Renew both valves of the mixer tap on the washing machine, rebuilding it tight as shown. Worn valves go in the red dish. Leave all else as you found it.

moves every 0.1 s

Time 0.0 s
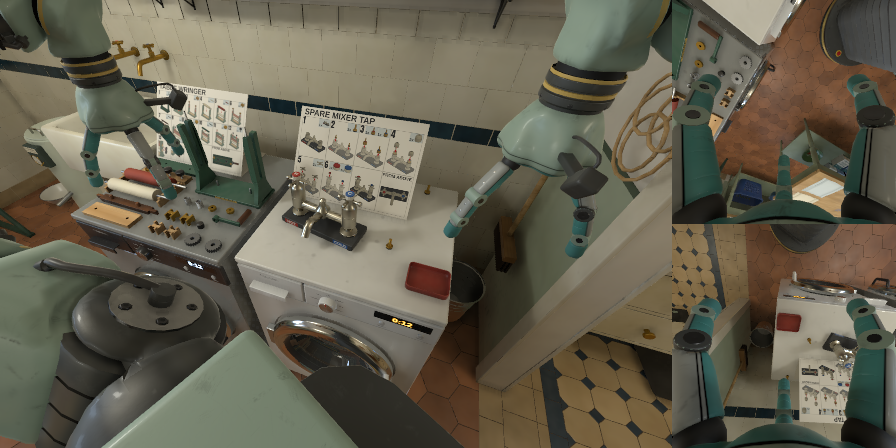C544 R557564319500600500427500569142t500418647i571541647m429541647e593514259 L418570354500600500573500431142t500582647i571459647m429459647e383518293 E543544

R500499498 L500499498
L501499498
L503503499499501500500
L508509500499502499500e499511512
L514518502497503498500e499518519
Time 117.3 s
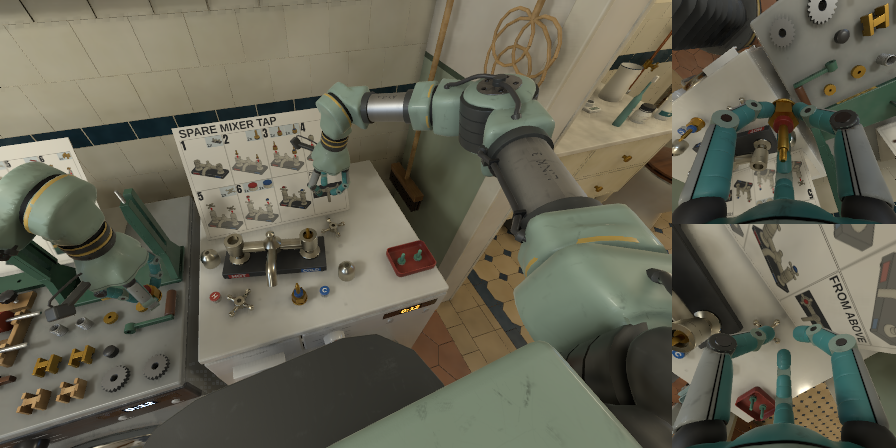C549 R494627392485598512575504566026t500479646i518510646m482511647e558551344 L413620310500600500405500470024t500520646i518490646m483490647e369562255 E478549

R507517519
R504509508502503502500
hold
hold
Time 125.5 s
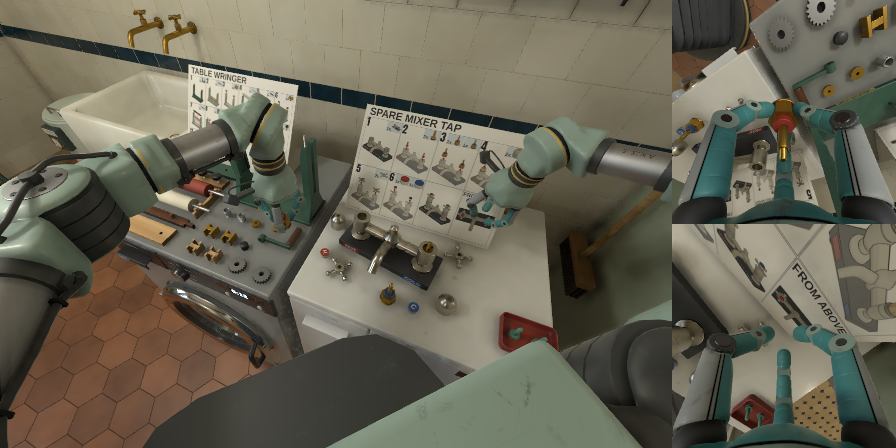C549 R593627368495597524599507492026t500479646i518510646m482511647e630554293 L469620356500600500407500538025t500520647i518490646m483490647e425557300 E478549

R565489493505516506500
R568497502506517506500
R565504515506517506500
R560509527506517506500
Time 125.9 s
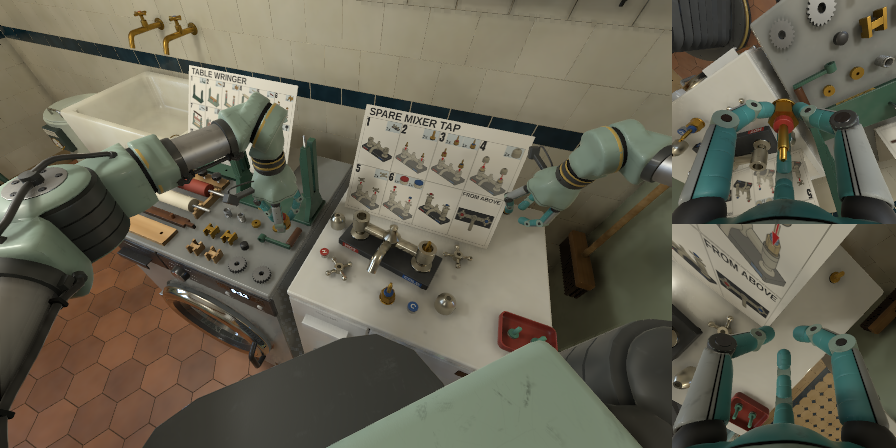C549 R612625368494595530596514477026t500479646i518510646m482511647e634554283 L469620357500600500407500538025t500520647i518490646m483490647e425557301 E478549

R550515539505517506500
R541520548505517507500
R528524555505516507500
R517528556506516507500
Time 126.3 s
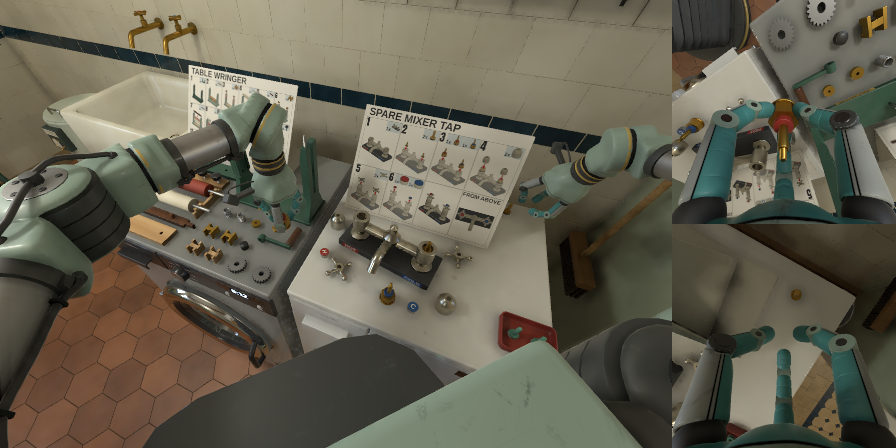C549 R629631383492593537588524458026t500479646i518510646m482511647e630555293 L469620357500600500407500538025t500520647i518490646m483490647e425557301 E478549

R504531547505514506500
R496531534505513505500e470516544
R493523518e479512528
hold
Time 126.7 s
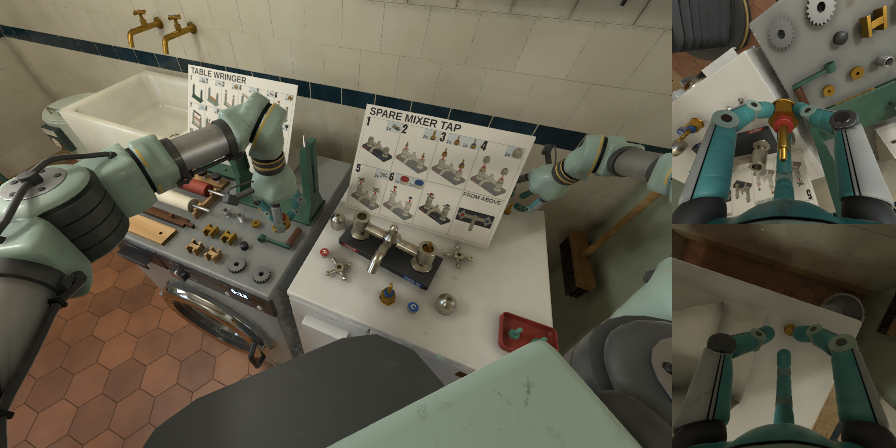C549 R630641396492590542579532448026t500479646i518510646m482511647e621558307 L469620356500600500407500538025t500520647i518490646m483490647e425557300 E478549

hold
hold
hold
hold
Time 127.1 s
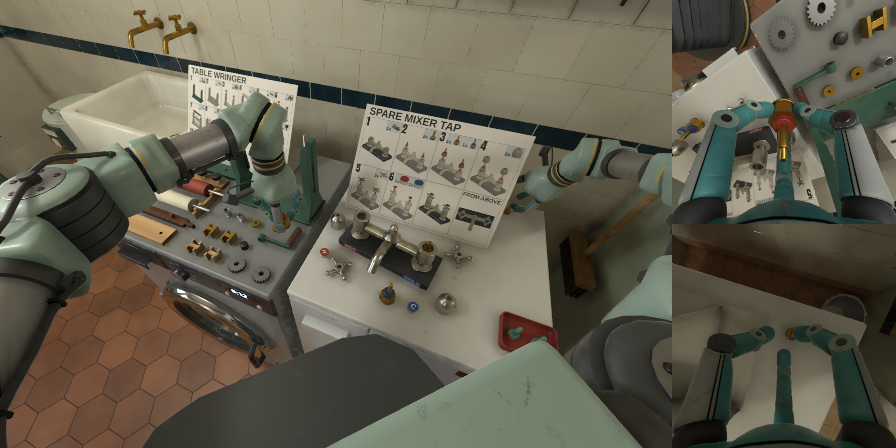C549 R630642397492590543578532447026t500479646i518510646m482511647e620559308 L469619356500600500407500538025t500520647i518490646m483490647e425557300 E478549

hold
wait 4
R498497497
R497496497
hold
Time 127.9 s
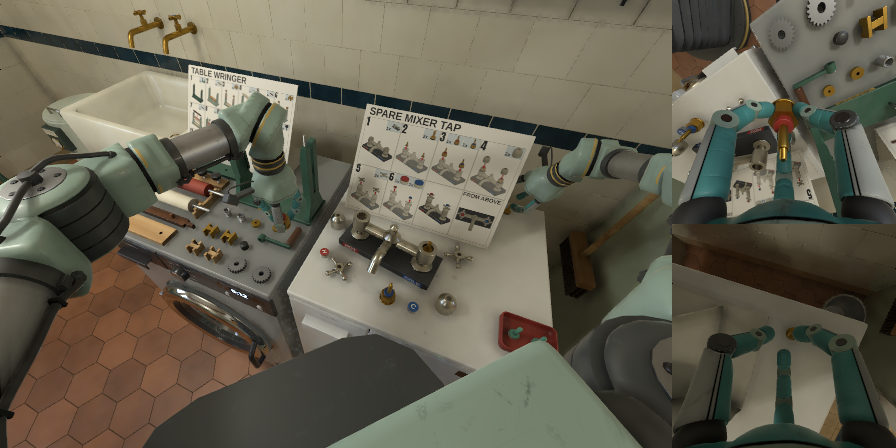C549 R629642397492590543578532447026t500479646i518510646m482511647e620558308 L469620356500600500407500538025t500520647i518490646m483490647e425557300 E478549

hold
hold
R502508498t500502500i498499500m502499500
R505518499t500504500i496498500m504498500
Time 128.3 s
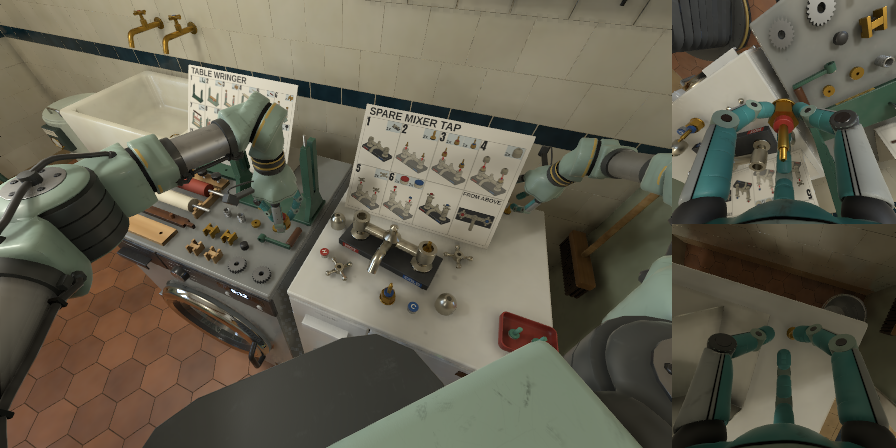C549 R629642397492590543578532447025t500479646i518510646m482510647e620559308 L469620356500600500407500538025t500520647i518490646m483490647e425557300 E478549

R505522500t500504500m504498500
R503518500t500504500i496498500m504497500
R500509499t500504500i496498500m504497500
Rt500504500i496498500m504497500
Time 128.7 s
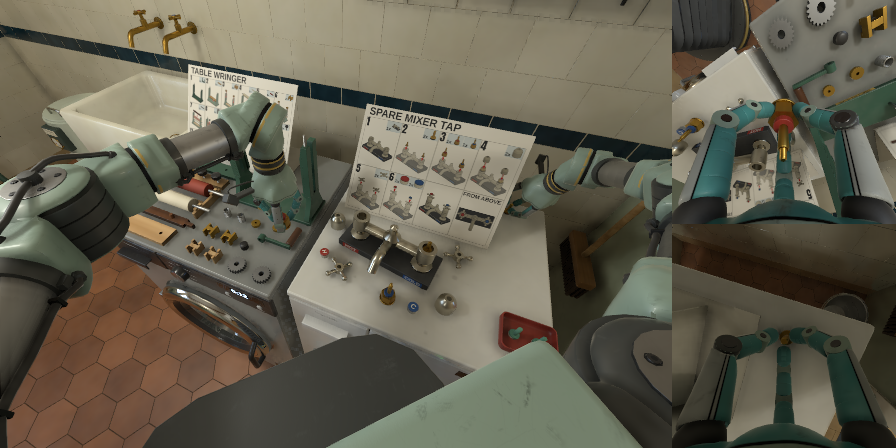C549 R631650397492590543579532447015t500485646i513508647m486507647e617563311 L469620356500600500407500538025t500520647i518490646m483490647e425557300 E478549

Rt500504500i496497500m505498500
Rt500504500i496497500m505498500
Rt500504500i496497500m505497500 Lt499484492i483511490m518513489
Rt500502499i496498498m504498498
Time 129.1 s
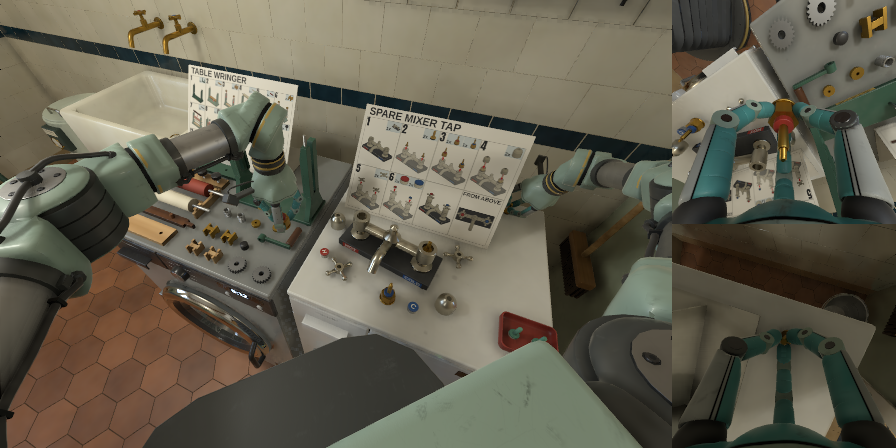C549 R631650397492590543578532447007t500488647i510506648m490505648e617563311 L469619356500600500407500538025t500520646i518490646m483490647e425557300 E478549

Rt500506496i490495494m509495494
R499497498t500511493i484492489m515492489 Lt499484493
R499491498t500512493i483491489m516491489
R499483495i484491490m515492490
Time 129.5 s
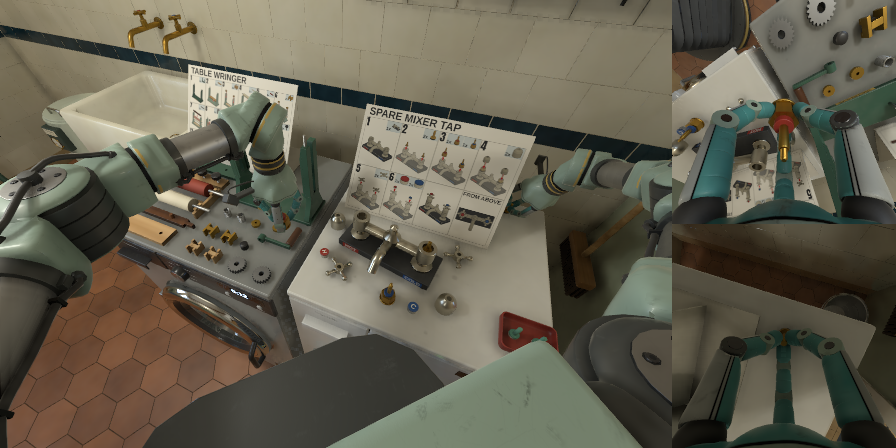C549 R631649397492590543579532447004t500490645i509505646m492504646e617563311 L469620356500600500407500538025t500520647i518490646m482490647e425557300 E478549

R500474484
R499470470499500500500
R490469455498500500500
R478471447497500500500
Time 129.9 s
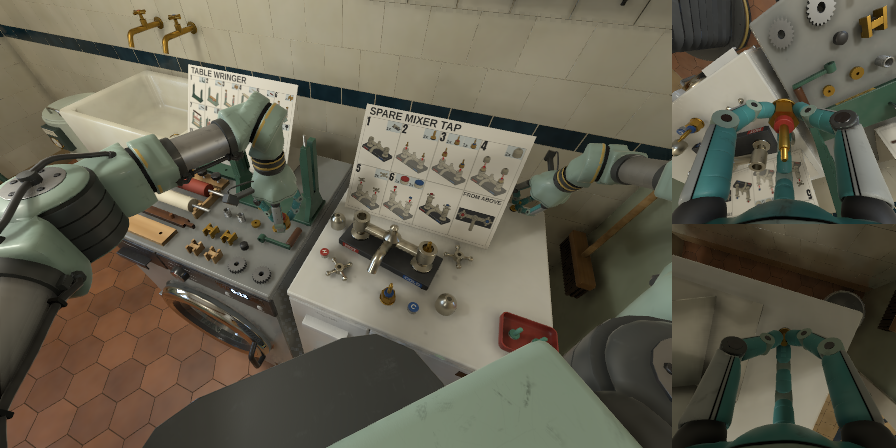C549 R631643392492590542579532447004t500490645i509505646m492504646e625557302 L469620356500600500407500538025t500520647i518490646m482490647e425557300 E478549

R465474444497500500500
R457475447497500499500
R451476451497500499500
R447478455497500499500
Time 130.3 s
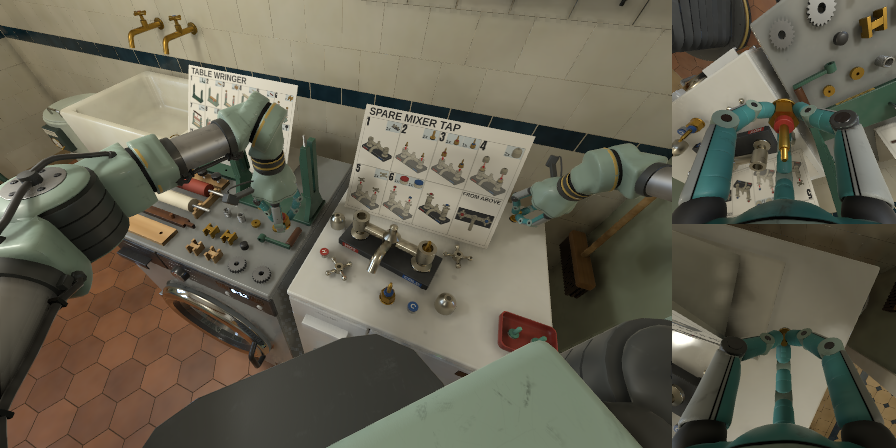C549 R619634374493592539579529446004t500490645i509505646m492504646e634555285 L469619357500600500407500538025t500520647i518490646m482490647e425557301 E478549

R443479459497500500500
R440480463497500500500
R438481468497500500500e498500503
R436482473497500500500e495501514
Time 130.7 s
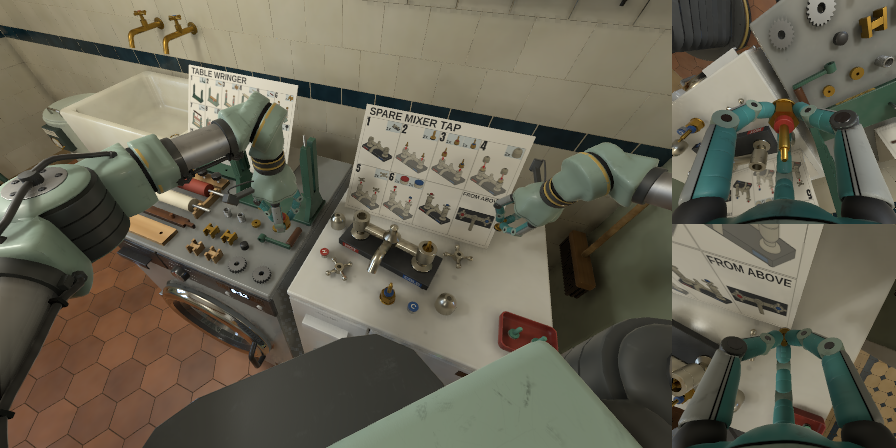C549 R600628362494593537579527444004t500490645i509505646m492504646e636554279 L469620357500600500407500538025t500520647i518490646m482490647e425557301 E478549

R433482478496500500500e491501525
R432483483
R430484488497499500500
R430485493497499499500
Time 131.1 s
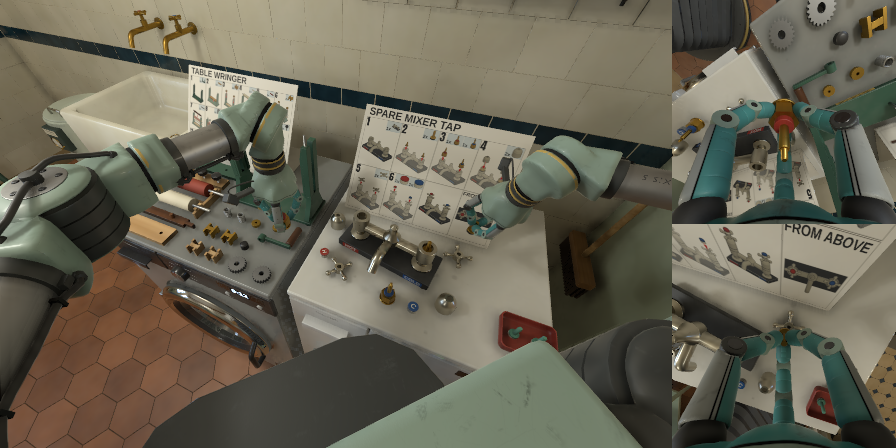C549 R579623356494594533579525444004t500490645i509505646m492504646e633554288 L469620357500600500407500538025t500520647i518490646m482490647e425557301 E478549

R429487498497500499500
R429487502497500499500t500510495i485490489m515493490e461493565
R429489507497500500500e454491565 Le504500501
R429490511497500500500e449491563
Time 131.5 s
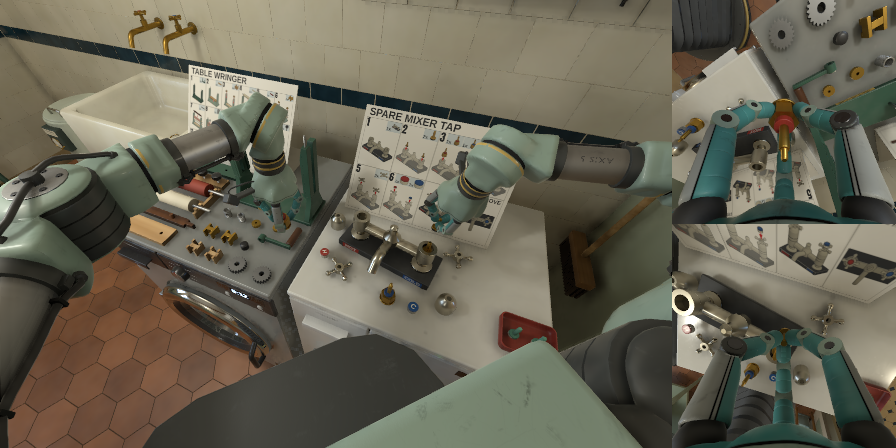C549 R559620356495595530579523443004t500490645i509505646m492504646e622552307 L469620356500600500407500538025t500520647i518490646m482490647e425557301 E478549

R431492516497500500500e444493560
R432494519497500500500e441494555
R433496524497500500500
R435499526
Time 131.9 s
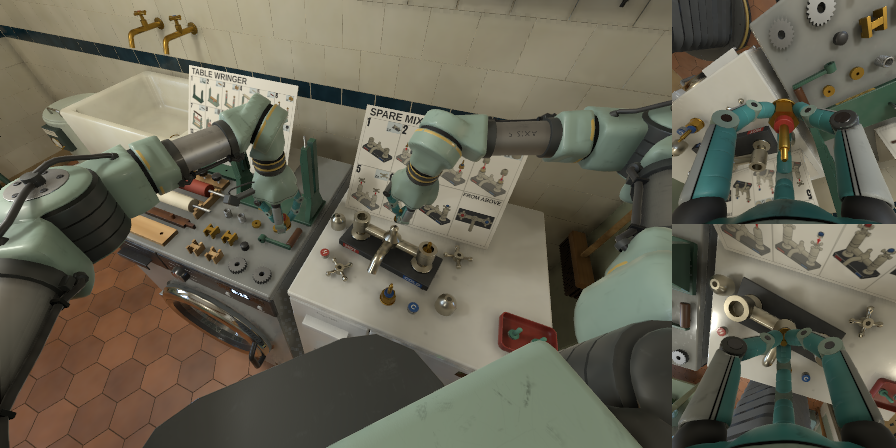C549 R535618362495596527579520442004t500490645i509505646m492504646e604550325 L469620356500600500407500538025t500520647i518490646m482490647e426558300 E478549

R442507527498500500500
R452513524498500500500
R469515517 Lt499484492i484511491
R484513508
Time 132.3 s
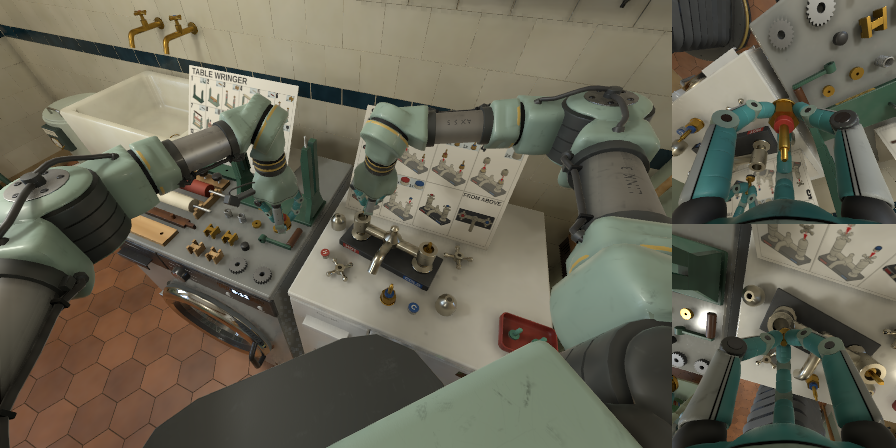C549 R518622371495597524579518441004t500490645i509504646m492504646e587552335 L470620356500600500407500538025t500520647i518490646m482490647e426558300 E478549

hold
R499503499
hold
hold
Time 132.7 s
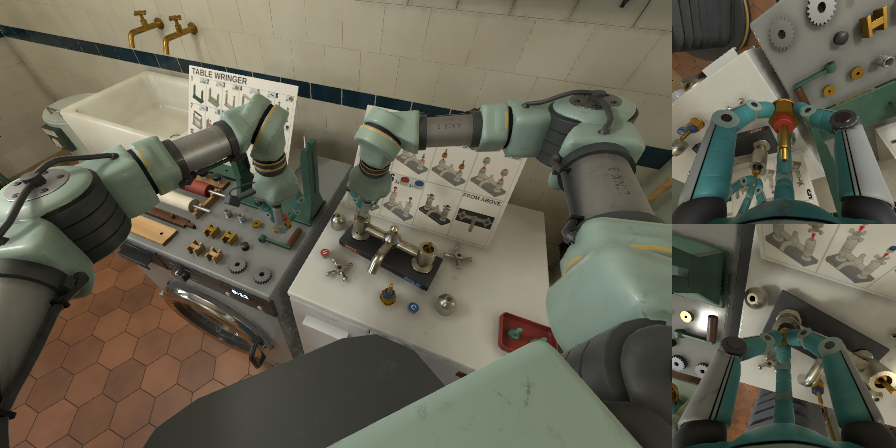C549 R517624372495597524579518441004t500490645i509504646m492504646e586553336 L470620356500600500407500538025t500520647i518490646m482490647e426558300 E478549

hold
hold
hold
Rm514494492
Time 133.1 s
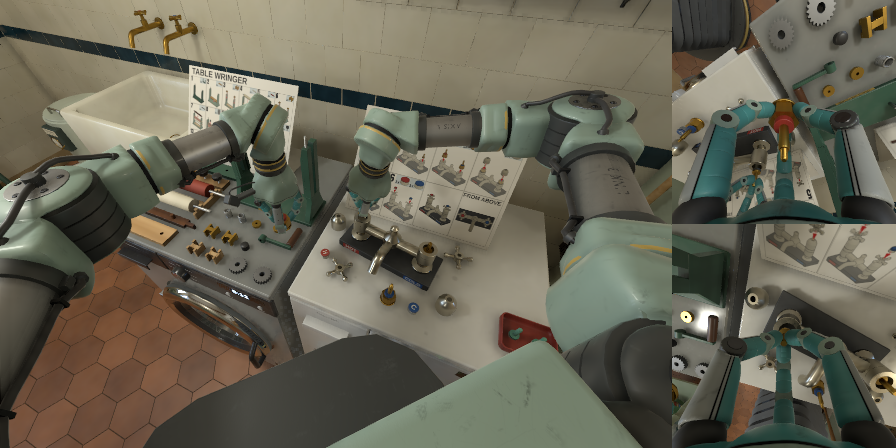C549 R517624372495597524579518441004t500490645i509504646m492504646e586553336 L470620356500600500407500538025t500520647i518490646m482490647e426558300 E478549

R501499499
hold
hold
hold
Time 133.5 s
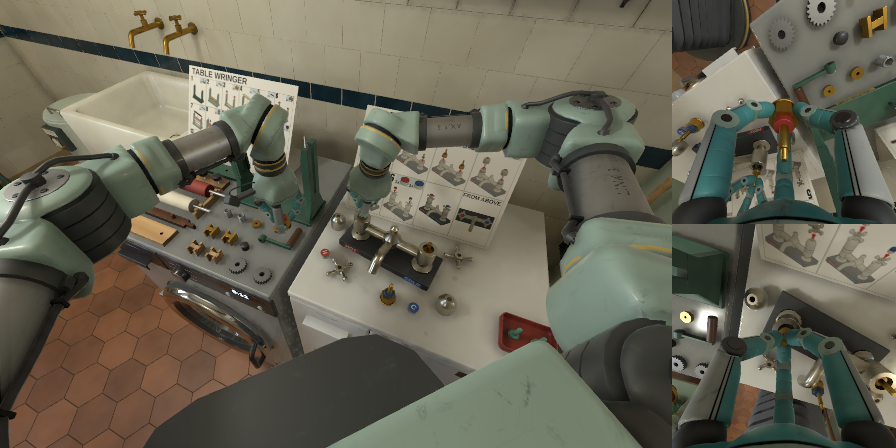C549 R517625372495597524579518441004t500490645i509504646m492504646e586553336 L470620356500600500407500538025t500520647i518490646m482490647e426558300 E478549

R499498498500500499500
hold
R499498498
R500499498
R500500498
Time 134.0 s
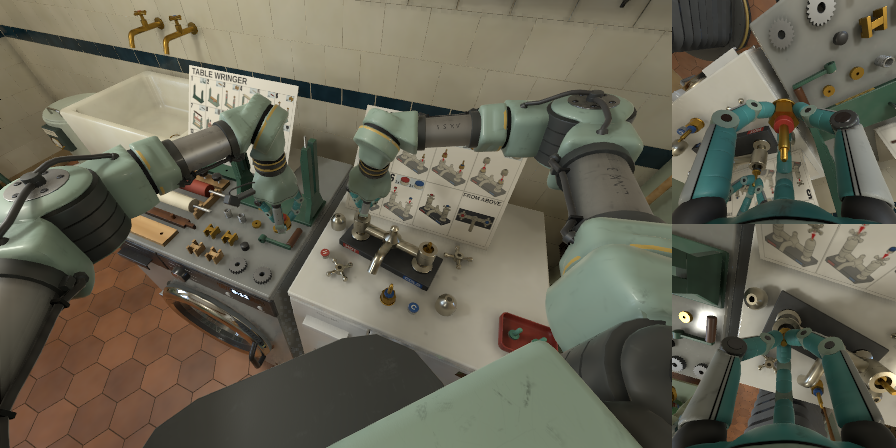C549 R517625372496597524579518441004t500490645i509504646m492504646e585553336 L470620356500600500407500538025t500520647i518490646m482490647e426558300 E478549

R500502498
R500504498
R500505498
R500505498
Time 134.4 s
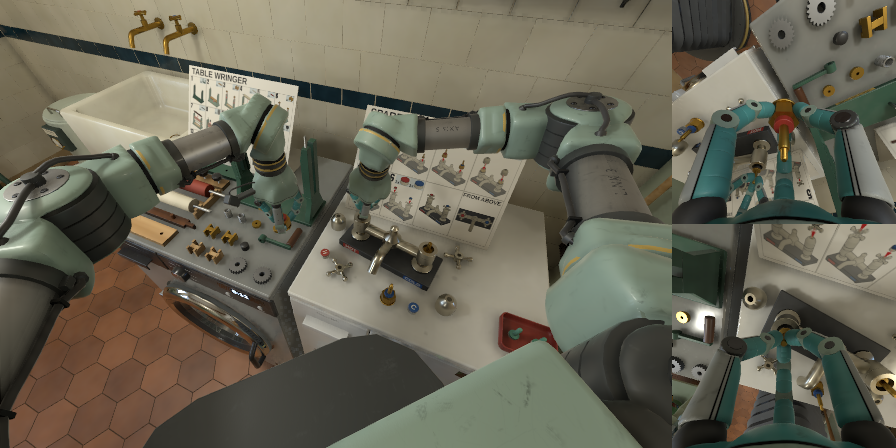C549 R517626372496597524579518441004t500490645i509504646m492504646e585554336 L470620356500600500407500538025t500520647i518490646m482490647e426558300 E478549

R499505498i484492490m514492491
R499506498
R499506498
R500506498
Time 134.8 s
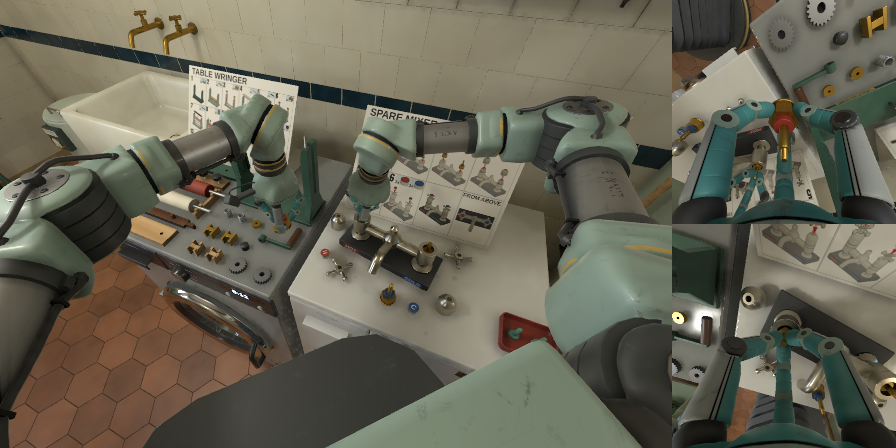C549 R517629372496597524579518441004t500490645i509505646m492504646e585555336 L470620356500600500407500538025t500520647i518490646m482490647e426558300 E478549

R500504499
hold
hold
hold
R499498498500499500500t501509495i486492491m512494492
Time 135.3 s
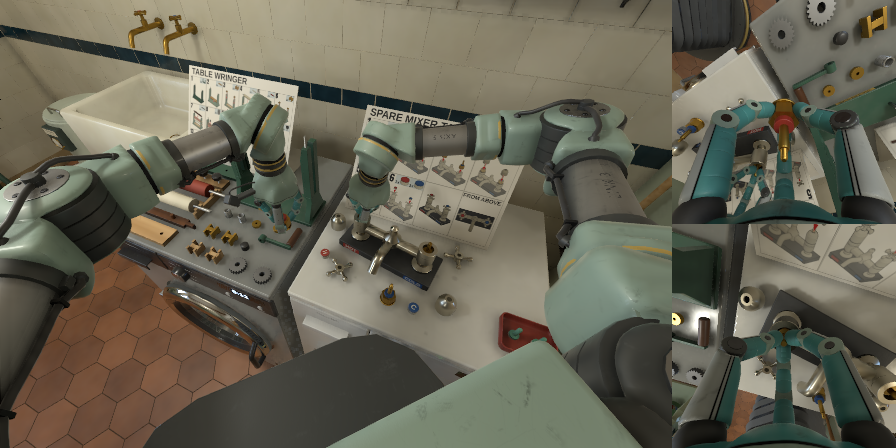C549 R517630372496597524579518441004t500490645i509505646m492504646e585556336 L470620356500600500407500538025t500520647i518490646m482490647e426558300 E478549

Rt500504498i494497497m505497497
R499498498500498500500t500499500i501500500m499500500 Lt499484493
R500498498501498500500t500498500i502501500m499501500 Lt499484493i484510491
R500494498t500497500i502501500m498501500 Lt499484492
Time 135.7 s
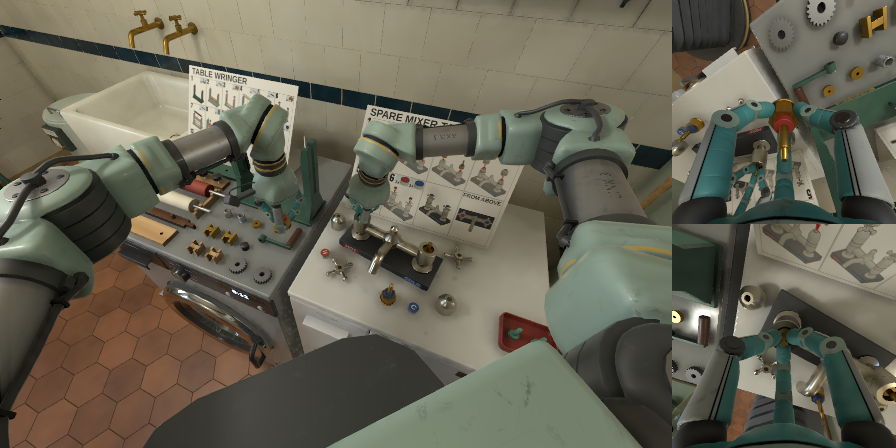C549 R517630372495597524580518443008t500488646i511506646m490505646e585556336 L470620356500600500407500538025t500520647i518490646m482490647e426558300 E478549

R500490498t500496500i503502500m497502500 Lt499484492
R499483499t500490500i509505500m490506500 Lt499484492
R500479496499499499500t500482501i516509500m483510500 Lt499484493
R504475483497493497500i515509500m485509500 Lt499484493
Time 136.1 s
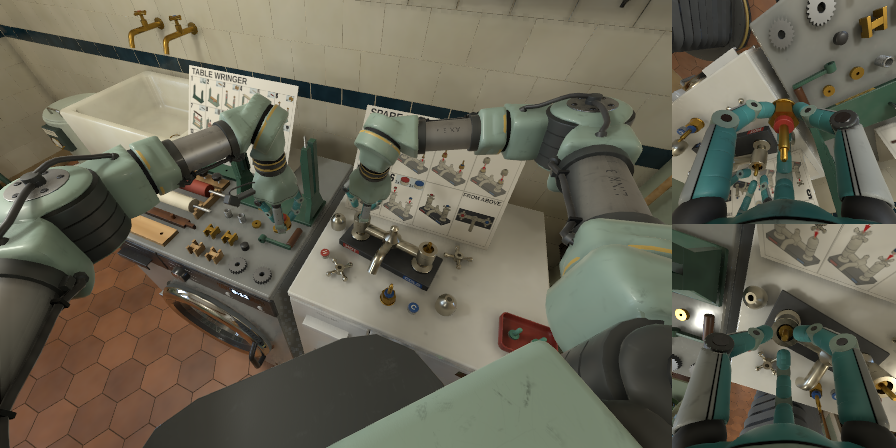C549 R517625371495597524581518444035t500473646i522512646m478512646e586554336 L470620356500600500407500538025t500520647i518490646m482490647e426558300 E478549

R509475467495486495500t500490500 Lt499484493
R514482450493479494500 Lt499484492
R518492440492475494500 Lt499484492
R520502434491474494500 Lt499484492
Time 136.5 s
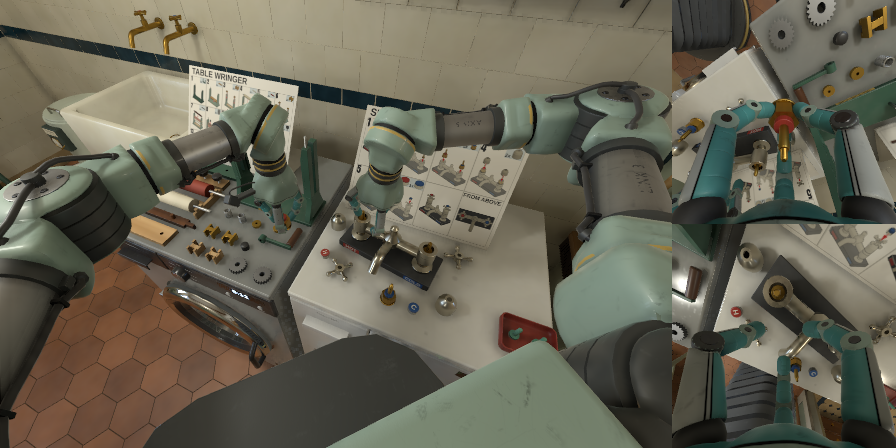C549 R521620359497598517591510459049t500467646i529516646m472516646e591549334 L470620356500600500407500538025t500520647i518490646m482490647e426558300 E478549

R521509432491473495500 Lt499484493
R520514432491473495500e516502490 Lt499484493e504501501
R519519435491474496500 Lt499484493m519513489
R515523444491476497500 Lt499484492
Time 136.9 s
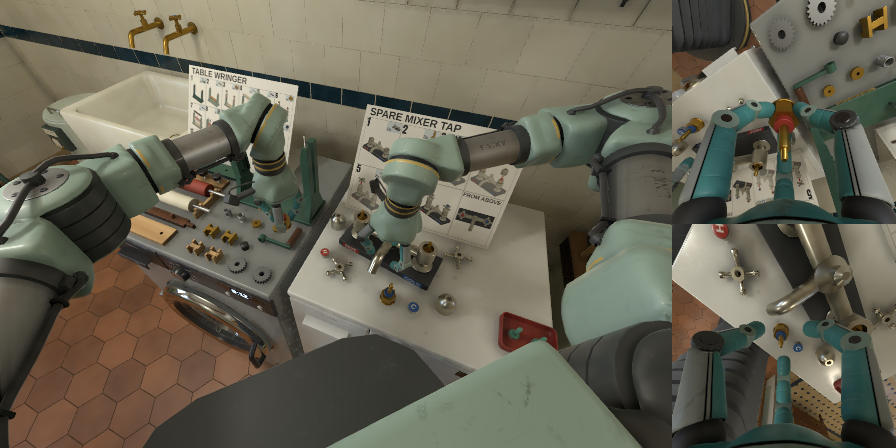C549 R528625335499600506600502491050t500467646i529516646m472516646e597549330 L469620356500600500407500538025t500520647i518490646m482490647e426557300 E478549

R512524456492480498500 Lt499484492
R507518473495487499500 Lt499484492
R504510486497493499500 Lt499484492
Lt499484492
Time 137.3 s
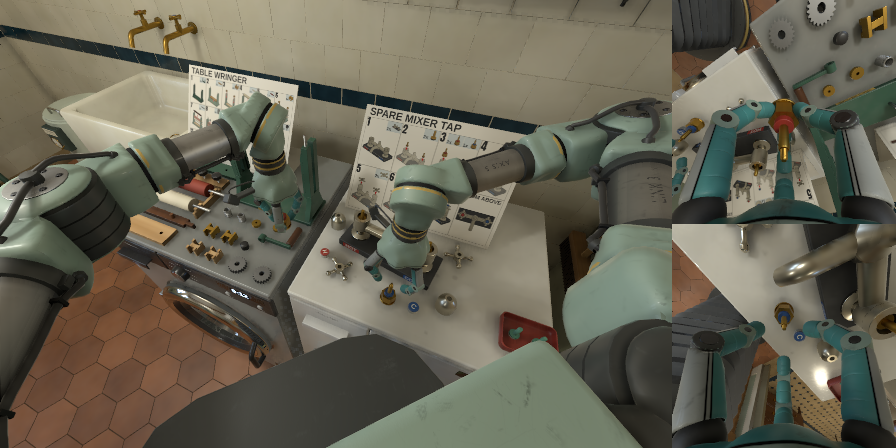C549 R531631326500600500600500505050t500467646i529516646m472516646e598553329 L469620356500600500407500538025t500520646i518490646m482490647e426557301 E478549

Lt499484492
Lt499484493
Lt499484493
L499498498t499484493
R498498499 L498498497t499484492 B500500499
L497498497t499484492 B500500497
